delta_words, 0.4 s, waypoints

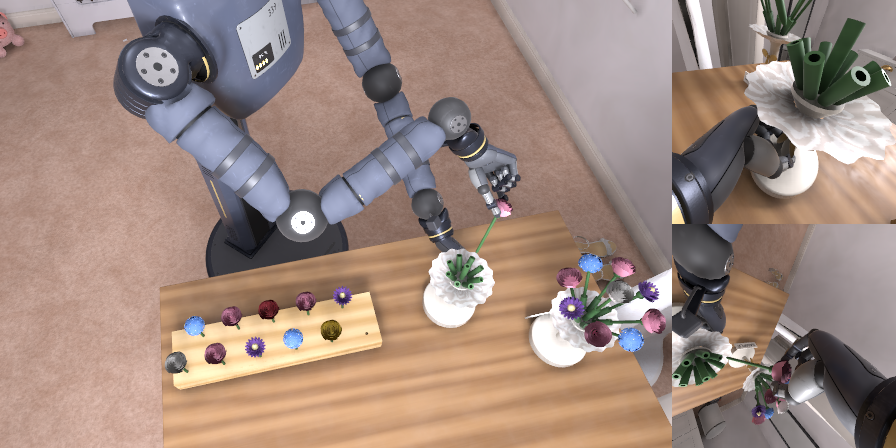R 314 798 500, 37 54 -76, 58 50 64, 19, tips 15 23 124, 15 70 125, 7 45 62, -10 43 56, -22 42 51. L 261 1053 418, -20 64 -74, -96 0 26, 9, tips 14 -29 124, 16 -61 125, 7 -45 63, -10 -43 56, -22 -42 51. Base. Camera 1095, -1 86 50, 100 1 0

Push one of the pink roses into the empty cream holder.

R left 5 down 4 near 3 tipaway 0 close 15t500508498i501492498m500500500r500500500l500500500 L up 1 tipaway 0 close 9t504483495i503521492m500500500r500500500l501501501 B500500500
